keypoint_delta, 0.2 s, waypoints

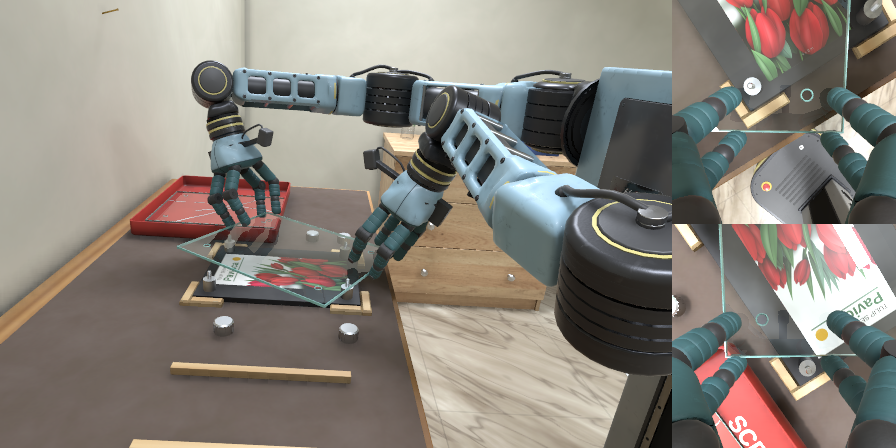R -123 271 747, 34 91 -22, -54 0 -84, 60, tips 18 -38 131, 19 38 131, -19 38 131, -19 -38 131. L 80 272 616, -35 91 22, 54 0 84, 60, tips 19 38 131, 19 -38 131, -19 -38 131, -19 38 131. Base. Camera 1118, 2 35 94, 100 -7 0

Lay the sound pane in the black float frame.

R503501497501500499502499498t500500500i500500500m500503501r500500500 L496501502501498506495498499t500500500i500500500m500502500r500501500 B471446556
